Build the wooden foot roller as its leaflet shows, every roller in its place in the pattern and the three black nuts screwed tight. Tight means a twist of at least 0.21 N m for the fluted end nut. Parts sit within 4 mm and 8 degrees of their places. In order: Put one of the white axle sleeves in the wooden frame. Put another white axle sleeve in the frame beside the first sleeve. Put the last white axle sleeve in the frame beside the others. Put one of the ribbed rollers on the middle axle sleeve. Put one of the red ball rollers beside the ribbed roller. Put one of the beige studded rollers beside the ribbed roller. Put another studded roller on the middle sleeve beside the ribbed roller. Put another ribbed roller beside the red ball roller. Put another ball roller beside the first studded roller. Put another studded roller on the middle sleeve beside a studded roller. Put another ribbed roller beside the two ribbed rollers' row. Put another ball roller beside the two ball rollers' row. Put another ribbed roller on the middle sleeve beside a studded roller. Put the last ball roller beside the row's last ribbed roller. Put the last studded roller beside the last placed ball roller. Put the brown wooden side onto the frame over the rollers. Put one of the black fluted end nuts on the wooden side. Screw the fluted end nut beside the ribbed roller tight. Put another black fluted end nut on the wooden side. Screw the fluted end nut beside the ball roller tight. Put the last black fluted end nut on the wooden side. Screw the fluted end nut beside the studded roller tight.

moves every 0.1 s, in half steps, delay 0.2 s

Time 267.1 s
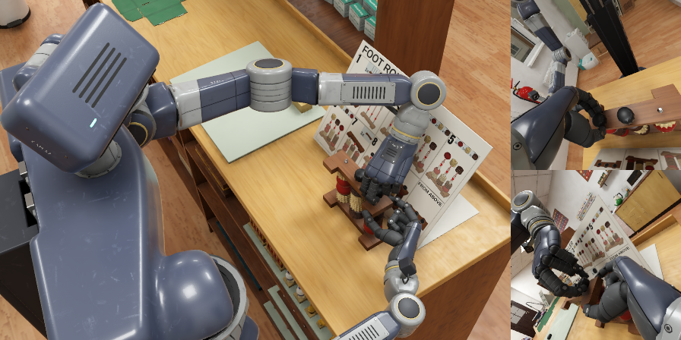C551 R542745414449500586586500551033t515513624i515578625m506545563r490543556l478542551e480742314 L541738421500600501550499586028t515474624i524431625m506431625r490457556l478459551e482690459

L496498498498394499500i500499500r500503505l501503504e417542564
L498498499498394499500m501499500r500501506l501501505
L498498499498396499500
L497500496498400499500r500500504l500500502
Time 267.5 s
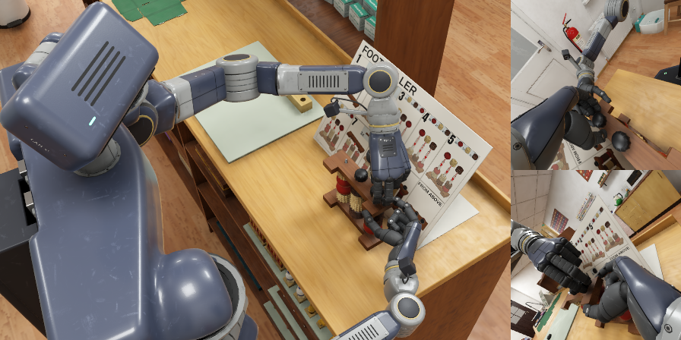C551 R542745414449500586586500551033t515513624i515578625m506545563r490543556l478542551e480742314 L541738421499600501473499596037t515479624i524428625m506427625r490460560l479461555e464699473

L497500496500404500500l500500502
L496498498500408500500r500500502
L498498499500408500500l500500502
L498500499500406500500
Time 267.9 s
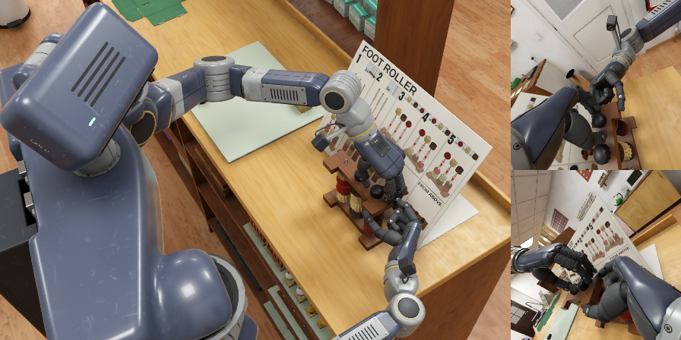C551 R542745414449500586586500551033t515513624i515578625m506545563r490543556l478542551e481742314 L541738421499600501415499553037t515479624i524428625m506427625r490460565l479461558e455702477

L498500499501402498500
L498500499503396499500
L500498500502394501500
L500500500502392501500t500497500i500502500m500503500e574502427
